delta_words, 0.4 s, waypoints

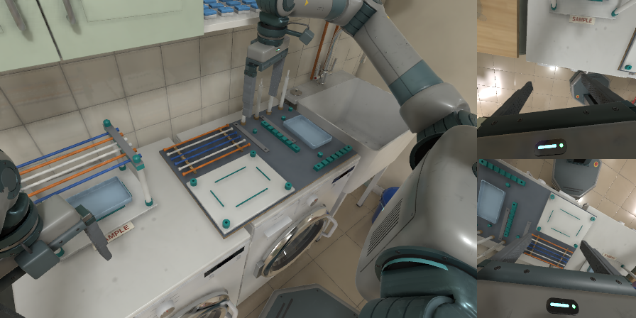R 91 391 637, 0 100 0, -58 0 -82, 128. L -253 472 162, 0 100 0, 58 0 82, 128. Base. Camera 736, 5 70 71, 100 -7 0

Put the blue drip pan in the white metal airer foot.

R right 92 down 65 away 89 cw 5 L right 0 tipaway 0 B500500500
